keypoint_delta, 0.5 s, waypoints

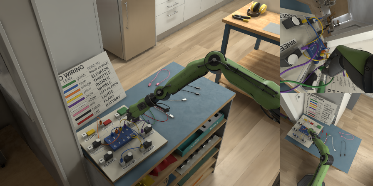R -91 981 939, -49 79 37, -72 -13 -68, 2, tips 17 35 125, 16 58 126, 7 45 63, -10 43 55. Base. Camera 1941, -3 66 75, 100 4 0

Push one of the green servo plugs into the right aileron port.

R501500500496499497502501503t500512496i502488496m500499501r500500501 B500500500
